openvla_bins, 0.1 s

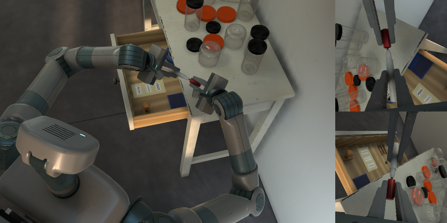R 101 -107 1296, -32 -34 88, 43 -88 -19, 17. L 26 -148 1318, 54 8 84, -43 88 19, 16. Camera 2012, 3 -50 -87

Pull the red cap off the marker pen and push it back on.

127 127 129 128 128 128 0 128 128 128 128 128 128 0
